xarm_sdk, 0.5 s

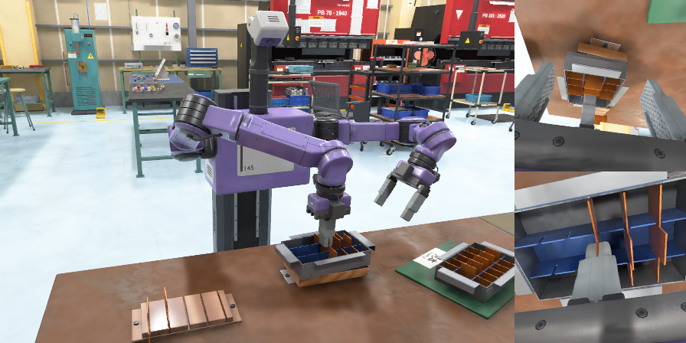R 500 12 88, -1 0 -100, -2 100 0, 1. L 497 210 146, 2 -54 -84, 100 2 1, 94. Base. Camera 1256 -463 560, -88 34 -32, 35 94 2
right.set_servo_cartesian([500.4, 12.5, 88.0, -179.9, -0.3, -179.1])
right.set_gripper_position(5)
left.set_servo_cartesian([496.8, 209.9, 146.3, 179.2, 33.0, 90.5])
left.set_gripper_position(850)
base.move(0.0, 0.0, 0.0)

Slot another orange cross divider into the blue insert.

right.set_servo_cartesian([500.2, 12.0, 76.7, -179.9, -0.2, -179.1])
right.set_gripper_position(0)
left.set_servo_cartesian([497.0, 209.9, 146.5, 179.2, 33.0, 90.5])
